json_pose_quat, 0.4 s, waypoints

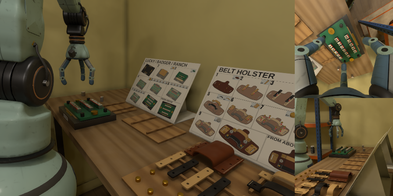R 254 195 190, -1 0 -100, -25 97 1, 104, tips 0 -60 146, 52 30 147, -52 30 147. Base. Camera -185 -501 337, 77 58 -27, 61 -79 3
{"arm": {"position": [0.254, 0.195, 0.190], "rotation": [0.002, 0.125, -0.992, -0.003], "gripper": 0.104, "thumb": [0.000, -0.060, 0.146], "index": [0.052, 0.030, 0.147], "middle": [-0.052, 0.030, 0.147]}, "base": [0.000, 0.000, 0.000]}

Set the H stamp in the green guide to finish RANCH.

{"done": true}
